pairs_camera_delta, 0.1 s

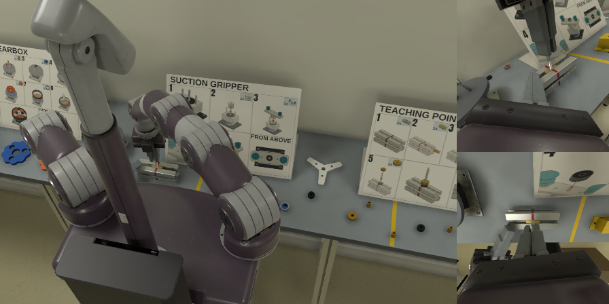R -231 14 1673, 5 61 79, 100 2 -8, 6. L -292 42 1702, 69 -45 57, 59 81 -7, 0. Base. Camera 1417, -5 -61 -79

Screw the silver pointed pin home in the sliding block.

R: position x=-1 y=+0 z=+1 rotation rx=+1.8 ry=+17.6 rz=+22.3 grip=-6 | L: position x=+1 y=+3 z=+5 rotation rx=-1.1 ry=-0.8 rz=+0.6 | base forward=+0 left=+0 turn_left=+0.0
